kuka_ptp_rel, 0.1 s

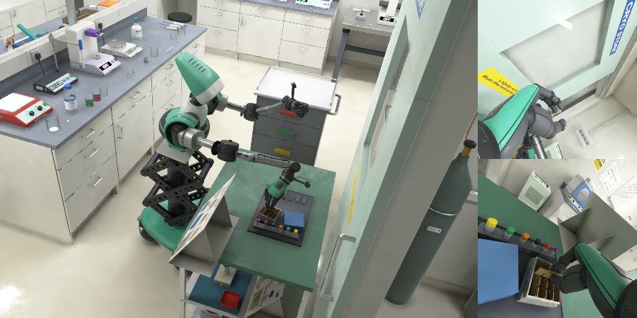R joints 111 25 -115 34 73 -115 114, 603 -436 74, -19 -11 -98, -45 -87 18, 0, tips 15 38 124, 24 49 125, 6 53 125, -10 43 56, -22 42 51. L joints 82 15 -36 78 104 -31 57, 624 -72 433, -23 -93 29, -97 21 -8, 19, tips 15 -30 124, 24 -64 126, 6 -64 125, -10 -40 66, -21 -39 59. Torso joints 177. Base. Camera 675 -1906 1386, -14 80 -58, 97 23 9

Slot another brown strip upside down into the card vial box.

R: PTP_REL {A1 -0.28, A2 -0.54, A3 -0.02, A4 -1.10, A5 -0.08, A6 0.22, A7 -0.49}
L: GRIP(20.0)
